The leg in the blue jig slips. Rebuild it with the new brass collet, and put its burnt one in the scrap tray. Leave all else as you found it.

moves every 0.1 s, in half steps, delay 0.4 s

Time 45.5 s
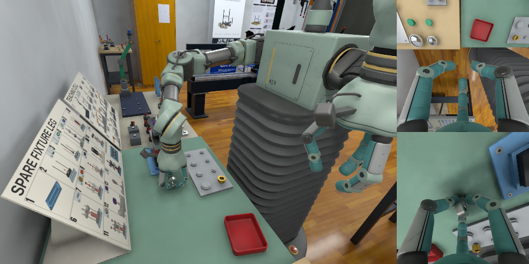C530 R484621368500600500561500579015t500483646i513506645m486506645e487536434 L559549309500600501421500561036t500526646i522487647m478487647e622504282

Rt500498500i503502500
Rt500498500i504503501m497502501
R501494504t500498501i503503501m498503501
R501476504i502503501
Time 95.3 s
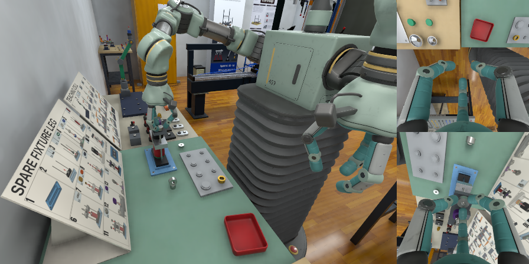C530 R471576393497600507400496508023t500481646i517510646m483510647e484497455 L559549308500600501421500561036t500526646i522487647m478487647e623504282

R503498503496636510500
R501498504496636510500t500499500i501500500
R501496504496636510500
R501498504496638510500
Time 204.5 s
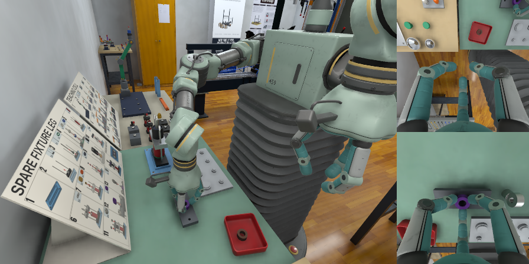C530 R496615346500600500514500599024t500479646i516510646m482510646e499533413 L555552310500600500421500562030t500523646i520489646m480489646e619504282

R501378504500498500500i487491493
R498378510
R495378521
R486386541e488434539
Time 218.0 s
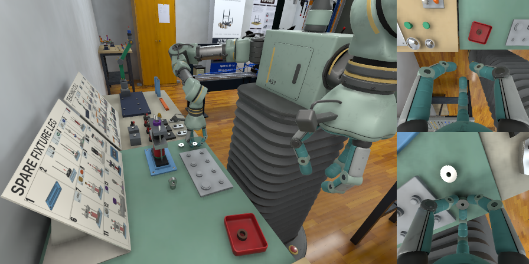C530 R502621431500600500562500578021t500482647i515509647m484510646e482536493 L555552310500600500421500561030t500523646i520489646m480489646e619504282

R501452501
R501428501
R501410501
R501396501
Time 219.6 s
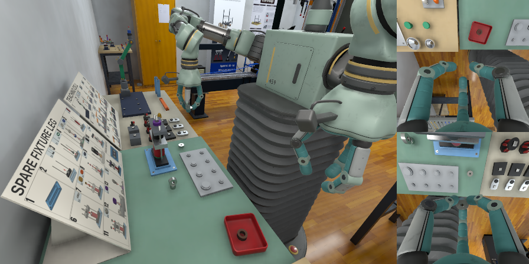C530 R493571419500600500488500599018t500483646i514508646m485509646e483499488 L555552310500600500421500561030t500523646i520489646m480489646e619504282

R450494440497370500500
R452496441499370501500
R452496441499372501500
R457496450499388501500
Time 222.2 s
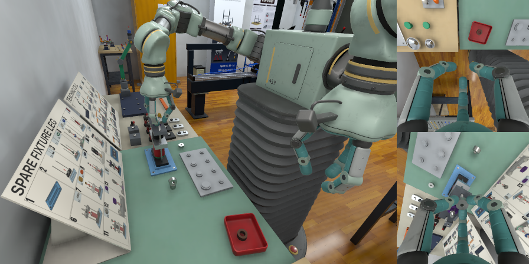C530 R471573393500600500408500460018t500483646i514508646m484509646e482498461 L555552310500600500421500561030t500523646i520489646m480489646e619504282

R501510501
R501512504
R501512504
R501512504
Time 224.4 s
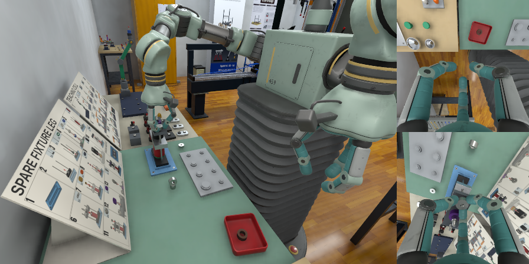C530 R471578393498600504401499485018t500482646i515507646m485509646e482500458 L555552310500600500421500561030t500523646i520489646m480489646e619504282

R501498504497628508500
R503498503496628510500
R504500504496628510500
R504500504497628511500
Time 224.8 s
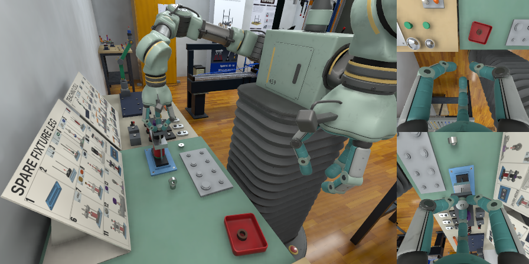C530 R470578393497600507411494546018t500483645i514508646m485509646e482501456 L555552310500600500421500561030t500523646i520489646m480489646e619504282

R503498503497630508500
R503498503497630508500
R504498501496630510500i484490491m514488491
R504500501496628510500
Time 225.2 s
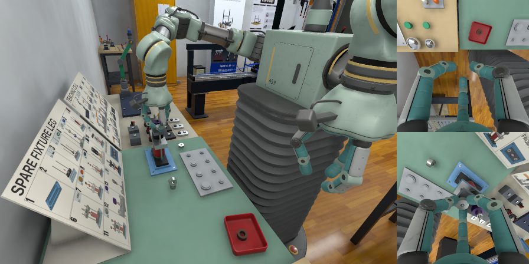C530 R471578393497600507471492596018t500483645i515508646m485509646e482503457 L555552310500600500421500562030t500523646i520489646m480489646e619504282

R504498501496628510500
R504498501496628510500
R503498500497628508500
R503498500497628508500t500513494i483492490m512488492e496528499
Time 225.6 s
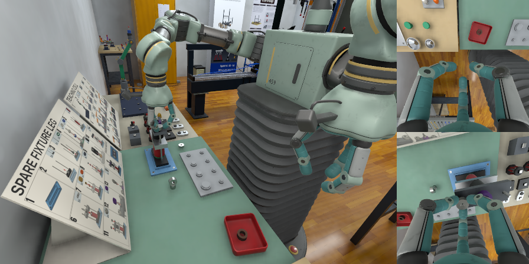C530 R471578393497600507550495587018t500483645i515508646m486509646e481505458 L555552310500600500421500562030t500523646i520489646m480489646e619504282

R501498501496630510500
R501498501497630511500
R500498500497630511500
R500498500497628508500
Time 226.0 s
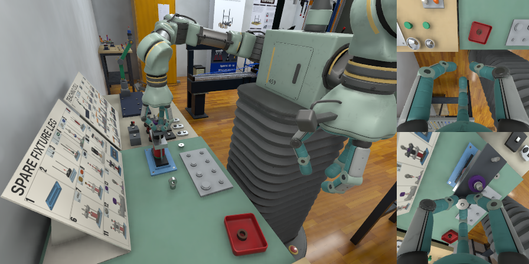C530 R471578393498600507597501525018t500482646i515507646m486509645e480509458 L555552310500600500421500562030t500523646i520489646m480489646e619504282

R500498500496628510500
R500498500496628510500i484492491m511489492
R500498500496628510500
R499498501496630510500
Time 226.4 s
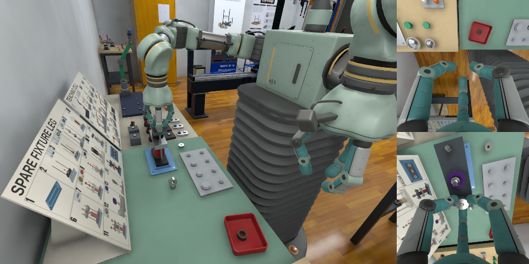C530 R471578393497600507585506447018t500482646i515507646m486508645e480513458 L555552310500600500421500561030t500523646i520489646m480489646e619504282

R500498503497622508500
R500498503498584507500
R501498501499542504500
hold
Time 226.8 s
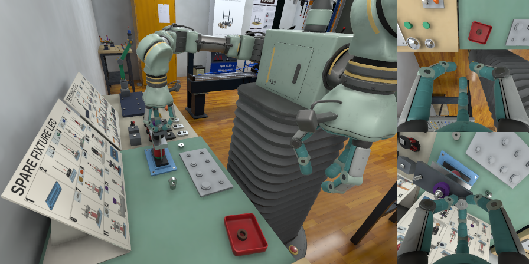C530 R471579392497600507521507402018t500481646i514507646m485508645e479518459 L555552310500600500421500561030t500523646i520489646m480489646e619504282

hold
Ri486492492
R500498503500496500500t500511495i489494495m509492495
R501494504501484499500t500504498i496498498m503497498
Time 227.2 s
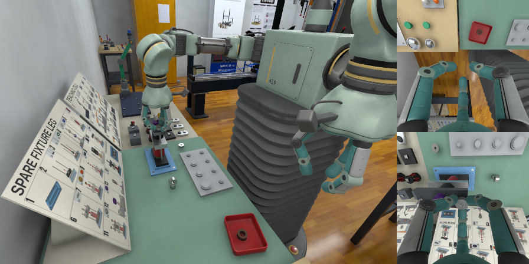C530 R471579392497600507483507402018t500481646i514507645m485507645e479520458 L555552310500600500421500561030t500523646i520489646m480489646e619504282

R500490506501464496500t500499500i501500500m499500500
R500484506503428494500t500498500i502501500m499501500
R500480506502394493500
R501480504503372492500
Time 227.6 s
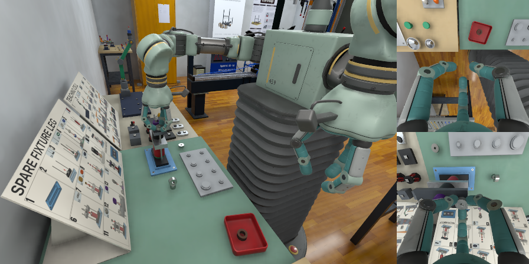C530 R471578392497600507486507401019t500481646i514508646m484507646e479520458 L555552310500600500421500562030t500523646i520489646m480489646e619504282

R503482503503364489500
R501488501504362490500i501501500m499501500
R501494501504362490500i502502500m499502500
R503496503504362490500t500499500i502502501m498502501
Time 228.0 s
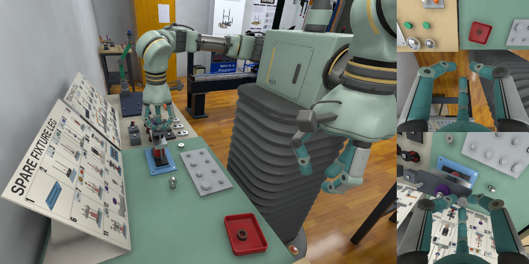C530 R471576393497600507541508409023t500479646i516509646m483508646e479514459 L555552310500600500421500561030t500523646i520489646m480489646e619504282

R503498503503364489500i502501501
R501496504503364489500
R501498504503364489500
R500496503503362492500
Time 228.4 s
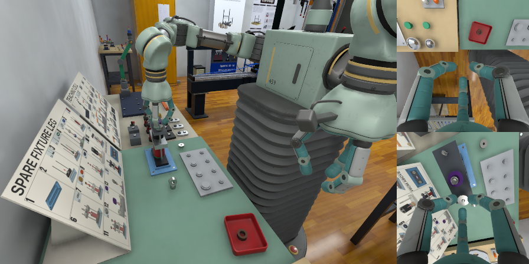C530 R471575393497600508596505473025t500479646i518510646m482510646e480509458 L555552310500600500421500562030t500523646i520489646m480489646e619504282

R501498501503362492500m500501500
R503498503503362492500
R503498503504364490500
R501498504503364489500
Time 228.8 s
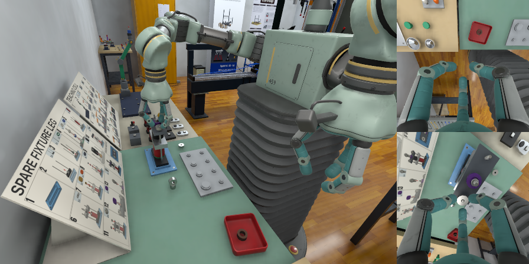C530 R471575393498600507584498554027t500478646i519510647m481510647e481505458 L555552310500600500421500561030t500523646i520489646m480489646e619504282

R500496503503364489500
R500496503503362489500
R503498503504362490500
R503498503503362492500
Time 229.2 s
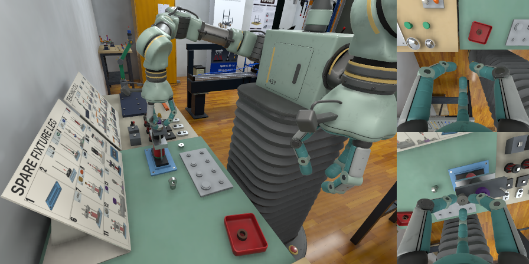C530 R471575393497600508514493599027t500478646i519510647m481511647e482502457 L555552310500600500421500561030t500523646i520489646m480489646e619504282

R503498503503364492500
R500502503503364489500
R500510503504364490500
R500514503503362489500
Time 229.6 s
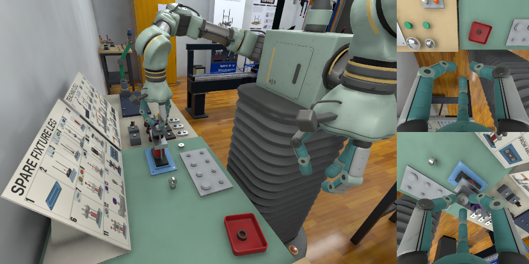C530 R471575393497600508434492575027t500478646i519510647m481511647e483499456 L555552310500600500421500561030t500523646i520489646m480489646e619504282

R503516503503370492500
R503510503502410493500
R503504503501456496500
R501498504501488499500
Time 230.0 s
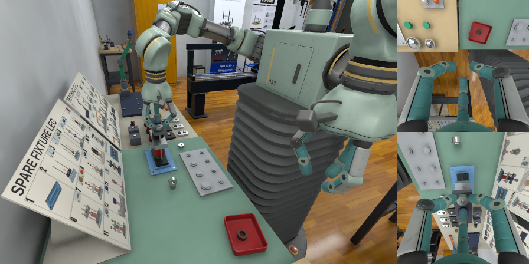C530 R471576393497600507400497499027t500478646i519510647m481511647e483498456 L555552310500600500421500561030t500523646i520489646m480489646e619504282

hold
hold
Rt500503500i496498500m503498500
Rt500504500m504497500
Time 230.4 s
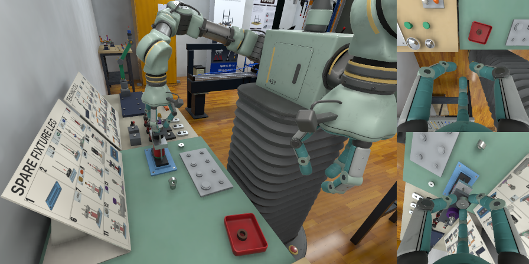C530 R471578393498600507408501460027t500478646i519510647m481511647e483498455 L555552310500600500421500562030t500523646i520489646m480489646e619504282

R501498501t500504500i495498500m504497500
Ri499500499m501499499
Rt500504498i493496496m507496496
Rt500510495i487492492m514492492
R501498501499508501500t500513493i482490490m518490490
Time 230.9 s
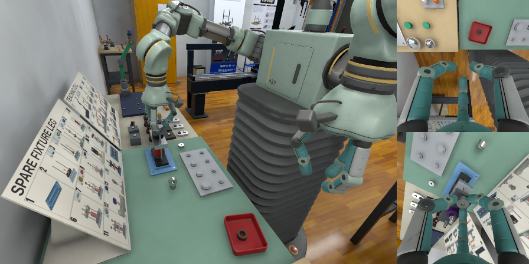C530 R471578393497600508408501460022t500481646i516509647m483510647e483498455 L555552310500600500421500561030t500523646i520489646m480489646e619504282

R503496503499546504500i483491491
R503496503496588507500t500512494i484491491
R503496503496618510500
R501496501496628510500e494520503
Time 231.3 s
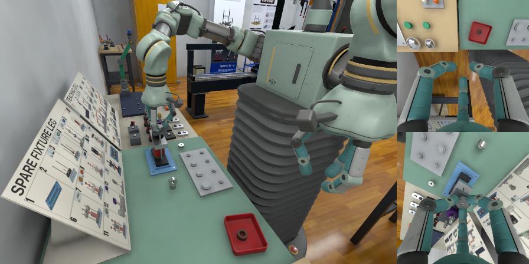C530 R471578393497600508408501461019t500482646i514508646m484509646e483498455 L555552310500600500421500562030t500523646i520489646m480489646e619504282

R501496501496630510500
R501496501496630510500
R501496501496630510500
R501496501496630510500
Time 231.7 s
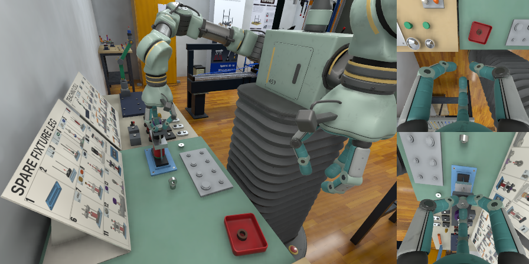C530 R471578393497600507403495522018t500483645i515508646m485509646e483500456 L555552310500600500421500561030t500523646i520489646m480489646e619504282

R501496501496630510500
R501496501496630510500
R501496501496630510500
R500498503496630510500i482491490m515489491
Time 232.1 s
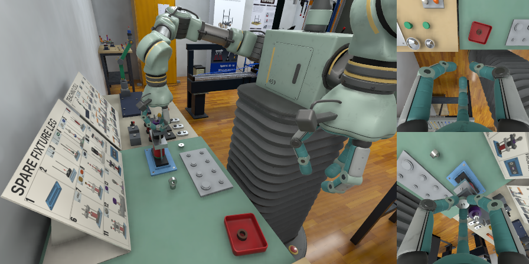C530 R471578393497600507450492586018t500483645i515508646m485510646e482503457 L555552310500600500421500562030t500523646i520489646m480489646e619504282

R500498503497630511500
R500496503497630511500
R500496503496630510500
R503496503496630510500
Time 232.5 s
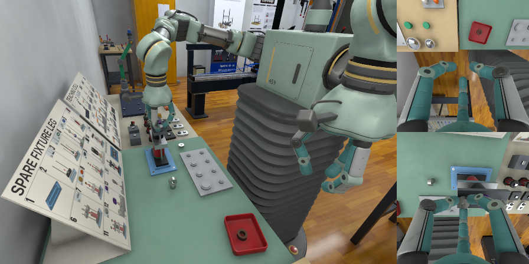C530 R471578393497600507528494596018t500483645i515508646m486510646e481505458 L555552310500600500421500561030t500523646i520489646m480489646e619504282

R501498504496630510500
R503498503497630508500
R503498503497632508500
R503496503497632508500
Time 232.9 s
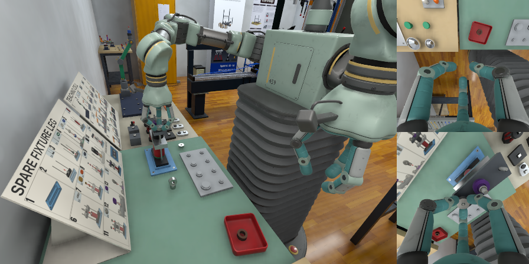C530 R471578393497600507589499546018t500483645i516508647m486509645e480508458 L555552310500600500421500561030t500523646i520489646m480489646e619504282

R501498504496630510500
R501498504497630511500e497532500
R503498503498630510500
R503498503497630508500
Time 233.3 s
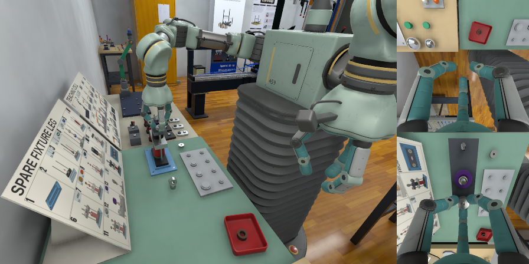C530 R471578393497600507594505466018t500482646i516508646m486509645e480512459 L555552310500600500421500562030t500523646i520489646m480489646e619504282

R503498503497630508500i481492489m514491492
R501496504496622510500
R503498503498584507500
R503496503499542504500
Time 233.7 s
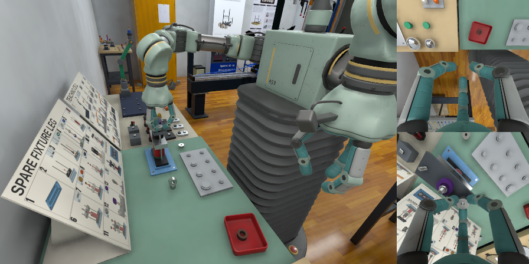C530 R471578393497600507540508409018t500482646i515508646m485508645e479517459 L555552310500600500421500561030t500523646i520489646m480489646e619504282

Ri483491490
hold
hold
hold
